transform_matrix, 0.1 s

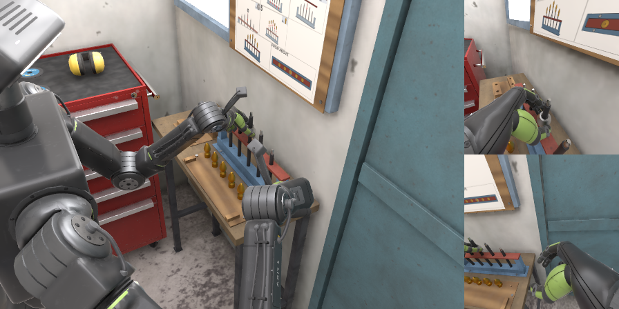R 476 -137 239, 12 67 -74, 98 -18 0, 40, tips 15 19 124, 24 75 125, 6 74 125, -10 40 66, -22 39 60. L 595 182 182, 67 -16 -72, -24 -97 -1, 24, tips 15 -27 124, 24 -64 126, 6 -66 125, -10 -43 56, -22 -42 51. Base. Camera 78 -614 818, 39 69 -61, 87 -49 1
right matrix: 0.134 0.983 0.123 0.476 0.723 -0.182 0.667 -0.137 0.678 -0.001 -0.735 0.239; gripper: 0.040; thumb: 0.015 0.019 0.124; index: 0.024 0.075 0.125; middle: 0.006 0.074 0.125; ring: -0.010 0.040 0.066; little: -0.022 0.039 0.060
left matrix: 0.699 -0.244 0.672 0.595 -0.181 -0.970 -0.163 0.182 0.692 -0.008 -0.722 0.182; gripper: 0.024; thumb: 0.015 -0.027 0.124; index: 0.024 -0.064 0.126; middle: 0.006 -0.066 0.125; ring: -0.010 -0.043 0.056; little: -0.022 -0.042 0.051
base: 0.000 0.000 0.000

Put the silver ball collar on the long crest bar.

right matrix: 0.135 0.983 0.123 0.476 0.723 -0.182 0.667 -0.137 0.678 -0.001 -0.735 0.239; gripper: 0.041; thumb: 0.016 0.019 0.124; little: -0.021 0.039 0.060
left matrix: 0.700 -0.244 0.671 0.596 -0.181 -0.970 -0.163 0.184 0.691 -0.007 -0.723 0.160; gripper: 0.009; thumb: 0.016 -0.042 0.120; index: 0.023 -0.056 0.124; middle: 0.006 -0.060 0.123; ring: -0.010 -0.042 0.056; little: -0.021 -0.041 0.051
